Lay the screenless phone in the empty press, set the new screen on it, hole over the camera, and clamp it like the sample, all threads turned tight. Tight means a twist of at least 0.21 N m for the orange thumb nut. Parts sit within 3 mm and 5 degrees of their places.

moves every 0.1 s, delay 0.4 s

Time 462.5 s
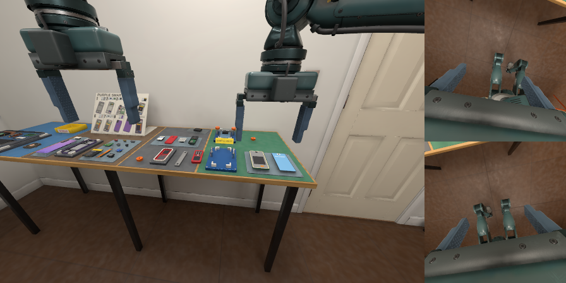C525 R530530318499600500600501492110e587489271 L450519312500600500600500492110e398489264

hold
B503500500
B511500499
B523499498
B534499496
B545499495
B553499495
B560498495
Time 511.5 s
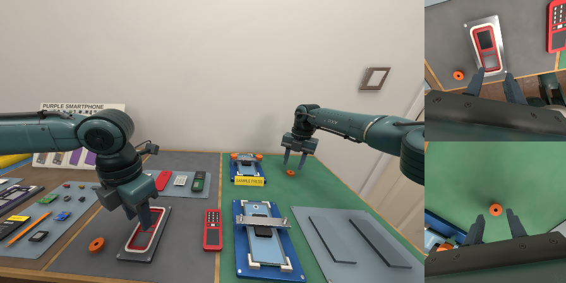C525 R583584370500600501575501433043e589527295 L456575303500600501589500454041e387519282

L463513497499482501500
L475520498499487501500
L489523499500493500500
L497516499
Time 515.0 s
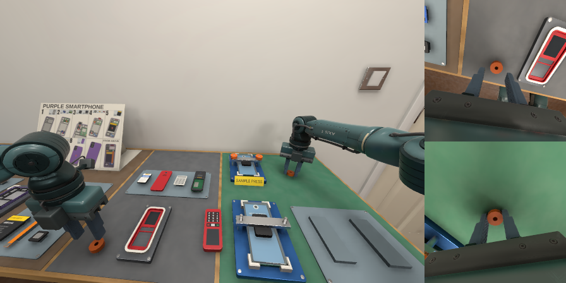C525 R583593370500600501588501452028e592532295 L429584301501600500600499497041e369538257

hold
hold
hold
hold
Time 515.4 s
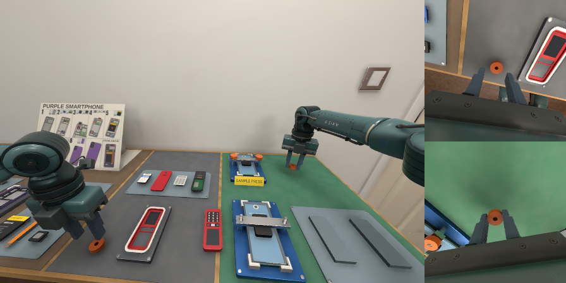C525 R583584370500600501588501452028e591528295 L429584301501600500600499497041e369538257

R499489500
R498478498500499500500
R494472490500494500500e504480492
R489475481500488500500
R485482473500484500500
R481491467499482500500
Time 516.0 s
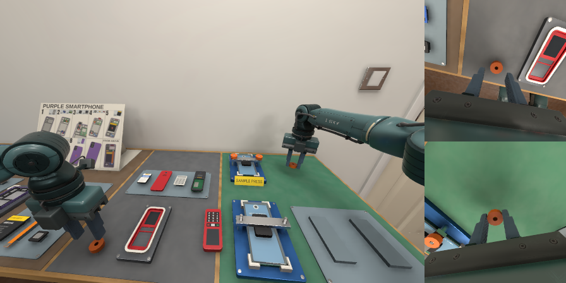C525 R583582370500600501588501452028e590527294 L429584301501600500600499497041e369538257

R479496464499482500500
R479497464499482501500
R479497464499482501500
R479497464499482500500
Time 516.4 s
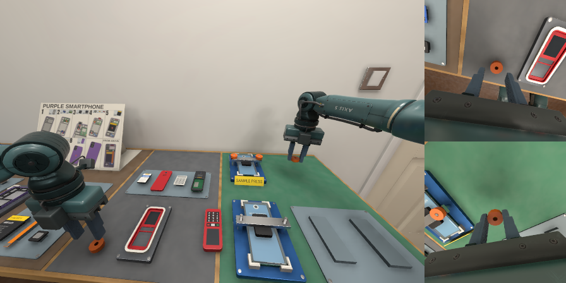C525 R578572363500600501594501466028e595519289 L429584301501600500600499497041e369538257

R478497464500482500500e511493486
R478497465500482500500e510493486
R479497465499482500500e508495488
R479497465499482500500e507496490
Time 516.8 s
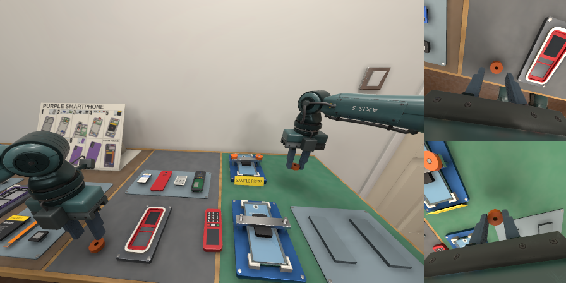C525 R569570348499600501600501492028e604515281 L429584301501600500600499497041e369538257

R479498464499482500500e506495490
R479497464500481501500
R479497464499481501500
R480497466499483500500
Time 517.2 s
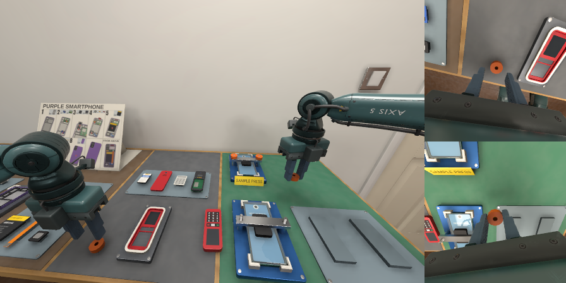C525 R560569333500600501598500519028e609512275 L429584301501600500600499497041e369538257

R482501471500485500500
R486506477500488500500
R492512486499493500500
R496516495e499502503
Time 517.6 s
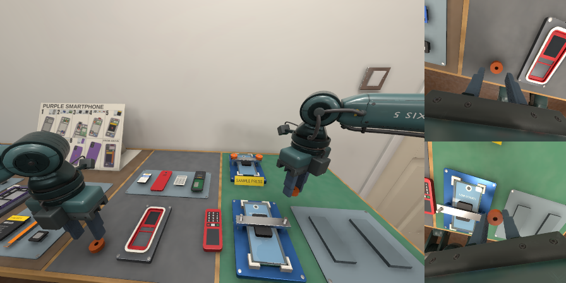C525 R551568317499600501590500545028e611511271 L429584301501600500600499497041e369538257

R499513499
R500508500
hold
R500501500
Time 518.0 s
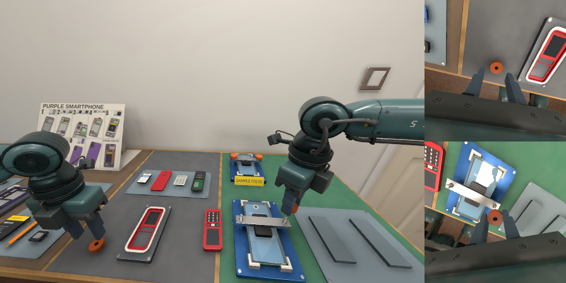C525 R545570308500600501580500559028e611511271 L429584301501600500600499497041e369538257

hold
hold
R500502501
R500504502
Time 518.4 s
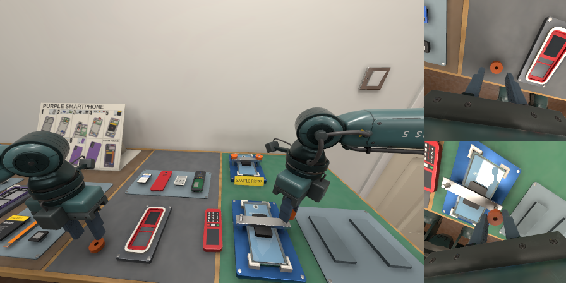C525 R545574307500600500580500560028e611512272 L429584301501600500600499497041e369538257

R500505502
R500505501
R500505500
R500504499
R501503500
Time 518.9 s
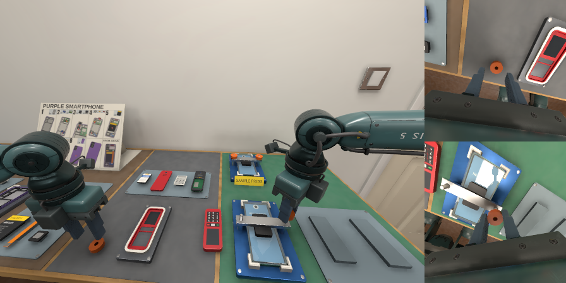C525 R545575308500600500580500559028e611512272 L429584301501600500600499497041e369538257

hold
hold
hold
R500502500
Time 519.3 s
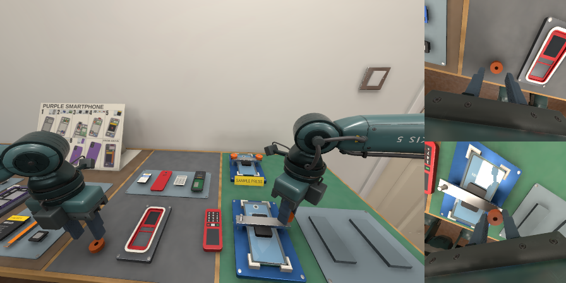C525 R545577308500600501580500559028e611513272 L429584301501600500600499497041e369538257

R500504500
R500506499
R500505500500503500500
R500503500500521500500e499496499
R500501500500542500500
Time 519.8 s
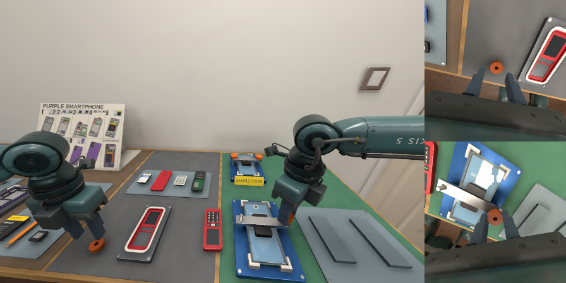C525 R545578308500600501580500559028e611513273 L429584301501600500600499497041e369538257

R500501500500553500500e496489496
R500501500500555500500
R500501500500555500500
R500501500500555500500e496489496
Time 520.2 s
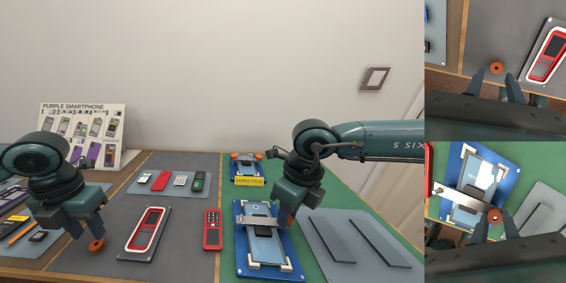C525 R545580308500600500587500549028e611513273 L429584301501600500600499497041e369538257

R500501500500555500500
R500501500500555500500e494487496
R501501500500555500500
R501501500500555500500
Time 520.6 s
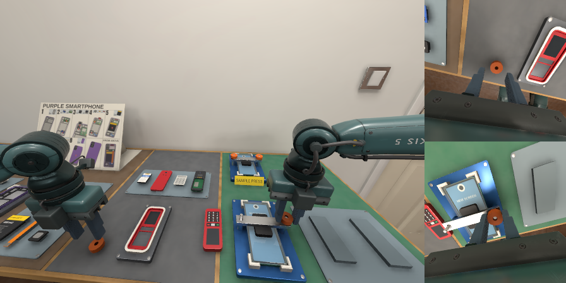C525 R545580308499600500597501474028e609509271 L429584301501600500600499497041e369538257

R501501500500555500500e498496498
R501501500500555500500
R501501500500555500500e501501500
R501501500500555500500
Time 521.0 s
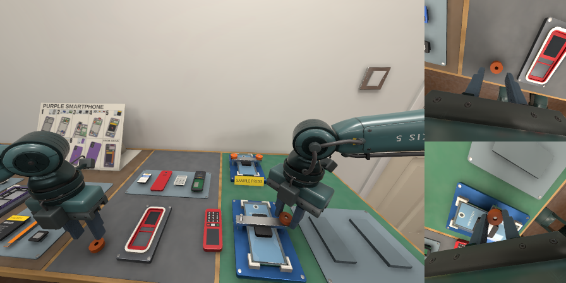C525 R545580308499600501549501413028e607504270 L429584301501600500600499497041e369538257

R501501499500555500500e501502501
R501500499500555500500
R501501499499555500500e502503501
R501501499499554500500
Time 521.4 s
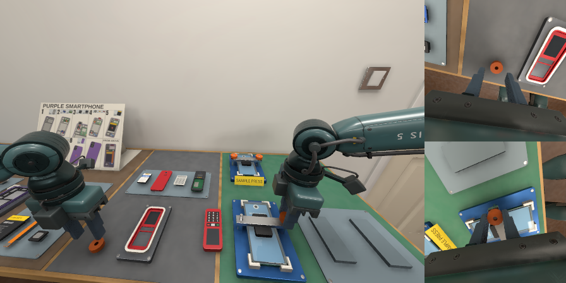C525 R545580308499600501471501404028e606502269 L429584301501600500600499497041e369538257

R501501499499555500500e500500500
R501501499500555500500e500500500
R500501499500555500500e501502501
R500501499499555500500e500501501
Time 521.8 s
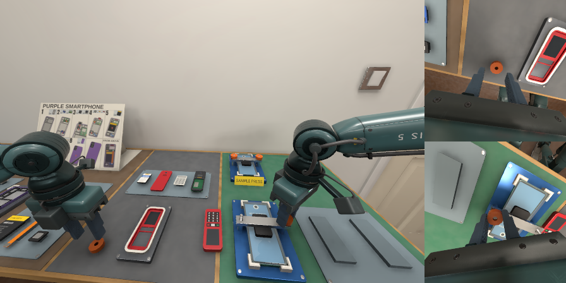C525 R545580308499600501411500454028e606503269 L429584301501600500600499497041e369538257

R500501499499555500500e501502501
R500501499500555500500e501501500
R500500499500555500500
R500500499500555500500e500500500
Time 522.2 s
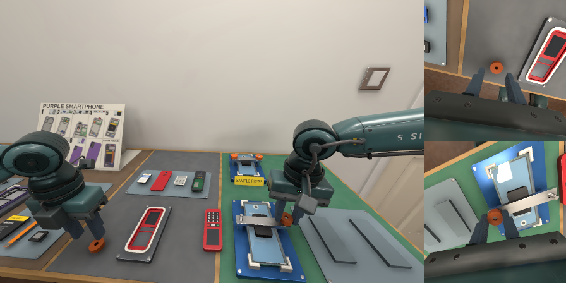C525 R545580308500600501405499531028e606502269 L429584301501600500600499497041e369538257

R500500499500554500500
R500500500500551501500
R500500500500533501500
R500500500500513500500
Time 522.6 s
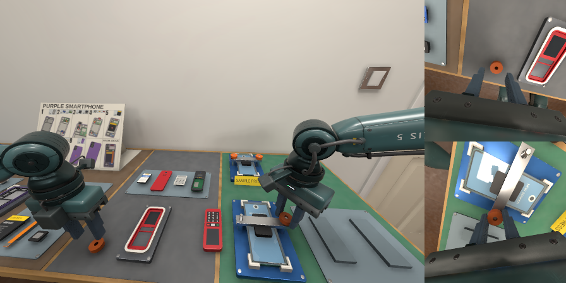C525 R545580308500600501456499590027e606502269 L429584301501600500600499497041e369538257

hold
hold
R500500500500500500513
hold
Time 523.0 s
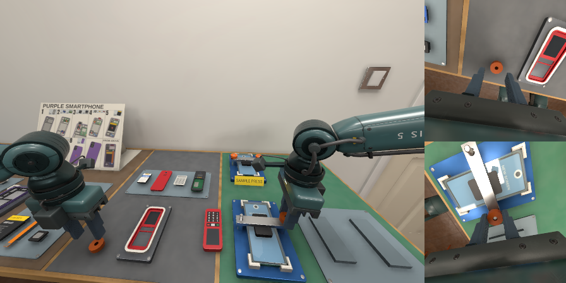C525 R545580308500600501521499598027e605500268 L429584301501600500600499497041e369538257

hold
hold
R500500500500496500500
R500500500500478500500
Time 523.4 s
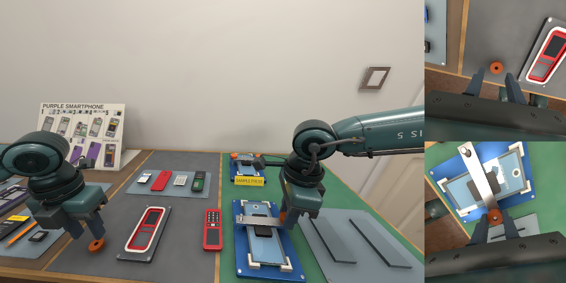C525 R545580308500600501523499597029e605500268 L429584301501600500600499497041e369538257

R500500500500459500500
R500501500500449500500e507511504
R500500500500447500500
R500500500500446500500
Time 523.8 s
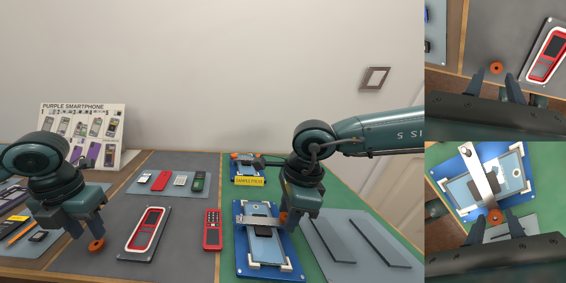C525 R545580308500600501521499598040e605500269 L429584301501600500600499497041e369538257

R500500500500446500500
R500500500500447500500e504510503
R499500500500447500500
R500500500500447500500
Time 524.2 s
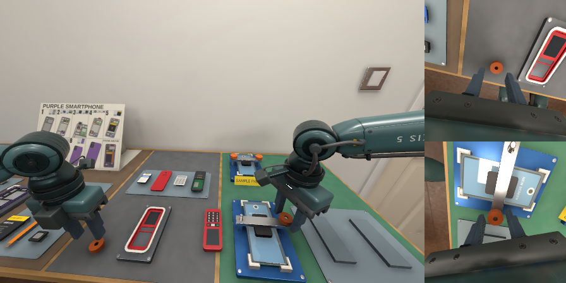C525 R545580308499600501456499590040e607505270 L429584301501600500600499497041e369538257

R500500500500447500500
R500500500500447500500e503508503
R500500500501447500500
R500500500501446500500
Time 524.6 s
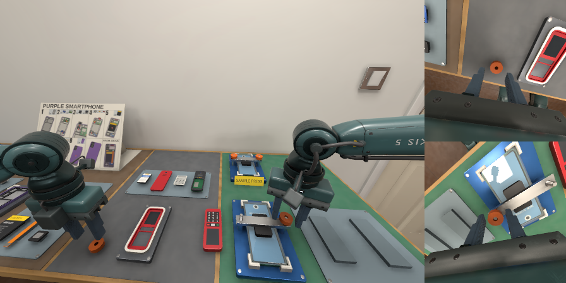C525 R545580308499600500406499533040e610510272 L429584301501600500600499497041e369538257

R500501500500446500500e502508502
R500500500500447500500
R500499500500447500500
R500500500500447500500
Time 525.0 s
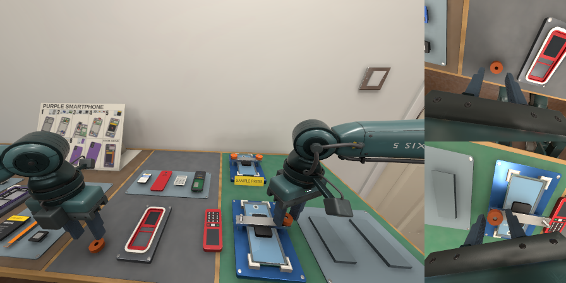C525 R545580308499600501409500458040e611514273 L429584301501600500600499497041e369538257

R500501500500447500500e500506503
R499500500500446500500
R500499500500447500500
R500500500500447500500e501507502
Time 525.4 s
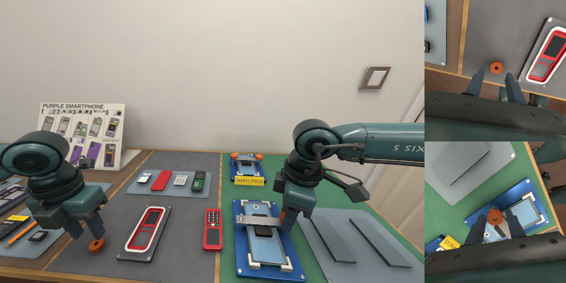C525 R545580308499600501465501406040e612518274 L429584301501600500600499497041e369538257

R500500500500447500500
R500500500500446500500
R500500500500446500500e501506502
R500500500501447500500
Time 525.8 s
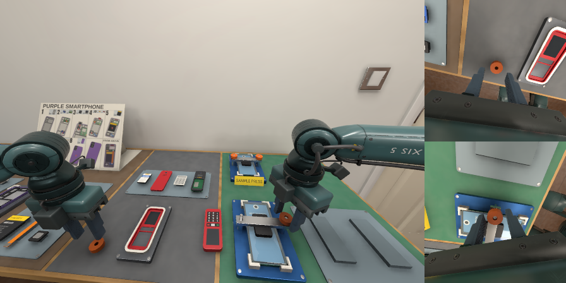C525 R545580308499600500540501409040e613521275 L429584301501600500600499497041e369538257

R500500500501449500500
R500501500500458500500
R500500500500469500500e499501501
R500500500500483500500
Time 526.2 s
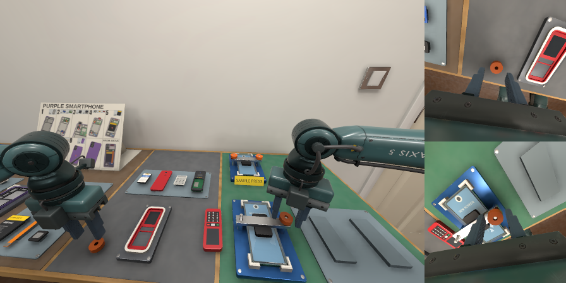C525 R545580308499600500593501463040e614524276 L429584301501600500600499497041e369538257

hold
hold
R500500500500500500483
hold
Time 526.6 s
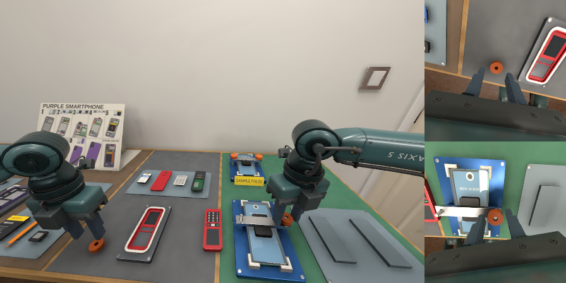C525 R545580308499600501597501523040e614526276 L429584301501600500600499497041e369538257

hold
hold
R499500500500504500500
R499500500500522500491
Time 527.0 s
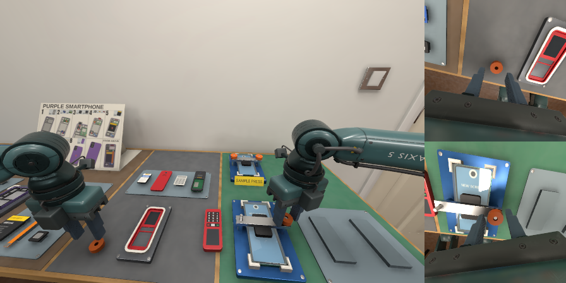C525 R545580308499600501596501529038e614526276 L429584301501600500600499497041e369538257

R499500500500543500500
R499500500500554500500e499492498
R499500500500555500500
R500500500500555500500
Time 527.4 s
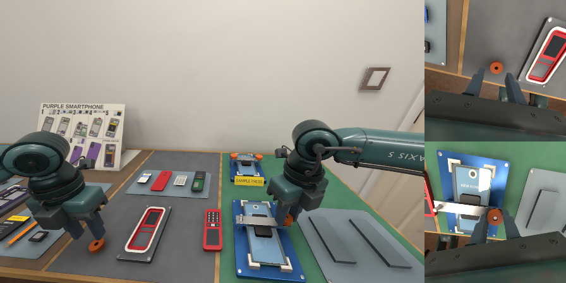C525 R545580308499600501596501527029e614526276 L429584301501600500600499497041e369538257

R500500500500556500500e499492498
R500500500500556500500
R499500500500555500500
R500500500500555501500e498492497
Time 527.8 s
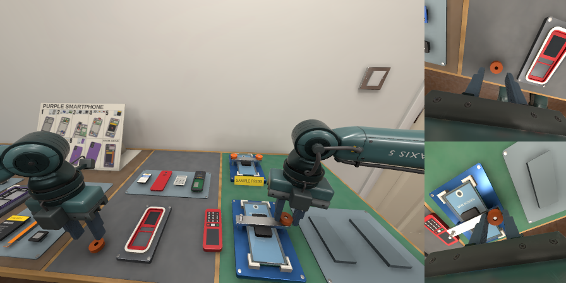C525 R545580308500600501591501459029e613524276 L429584301501600500600499497041e369538257

R500500500500556501500
R500500500500556500500
R500500499500555500500e497491498
R500500499500556500500
